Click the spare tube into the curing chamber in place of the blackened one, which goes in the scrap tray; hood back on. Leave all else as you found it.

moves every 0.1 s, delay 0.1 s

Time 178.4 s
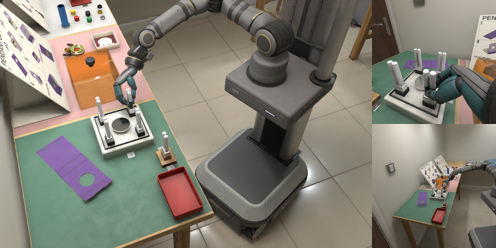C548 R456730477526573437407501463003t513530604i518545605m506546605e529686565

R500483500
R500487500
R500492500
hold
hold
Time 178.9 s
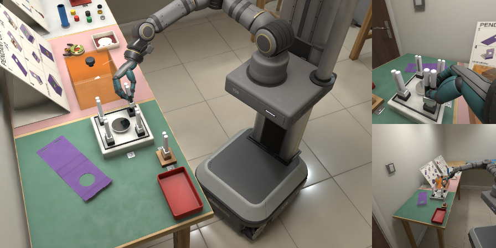C548 R456724477526573437407501463003t512530603i518545605m502546605e530683565

R500500499
Re500504501
hold
hold
hold
R505498501502499502500
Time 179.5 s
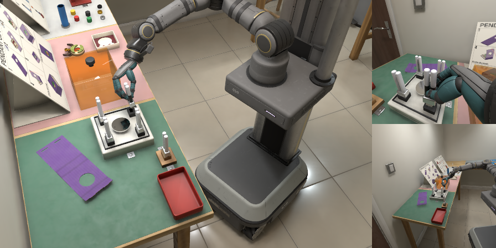C548 R456724477526573437407501463003t512530604i518545605m502546605e530684565

R512496502505499504500
R524492502509498507500
R535490499513497510500
R543488490516496512500
R546489481518495513500
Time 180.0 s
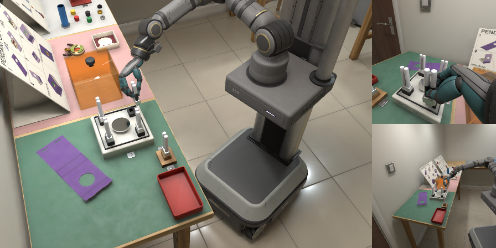C548 R462722478522580444408497461003t512530604i518545605m502546605e535676567

R546490470519495513500
R545491462520494513500e528431449
R544492454520495513500e531434432
R543493447519495514500e536442421
R541495442518495513500e539455414
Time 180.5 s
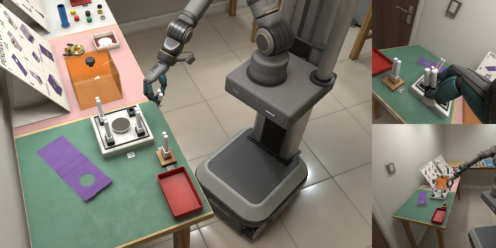C548 R481718466507595470413491452003t512530603i518545605m502546605e547647550

R539495439518495513500e536471420
R534495441517495512500e518487440
R530495443515496512500e495500461
R526498443515495512500e470511470
R525503439516495513500t502526488i499482491e459519462
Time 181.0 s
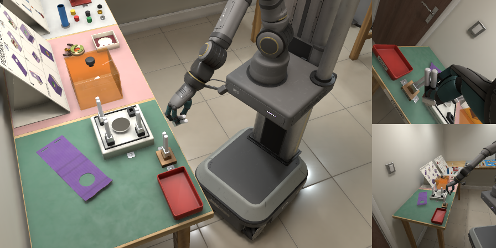C548 R497716442489599496418489444003t513531603i518545605m502546605e558635520

R522509438518495514500t501520491i499485493m502491495
R518514439519495514500t501522490i499484492m503490494
R510521443519495514500t502525488i500482491m503489494
R502527448519494514500t503527486i501480489m502488493
R492534455518494514500t503528485i499479489
